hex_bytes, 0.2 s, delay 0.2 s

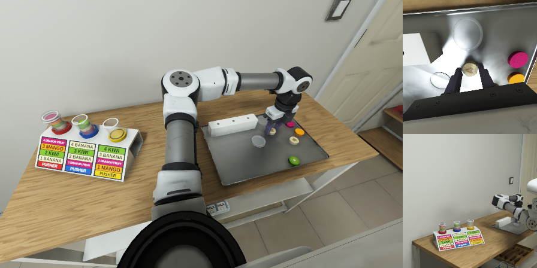R 293 484 448, 0 100 1, 91 0 41, 37. Base. Head -15 49. Camera 505, 0 75 66, 100 0 0

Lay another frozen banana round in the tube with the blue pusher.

80D7E97BA800800800B59800800800800800
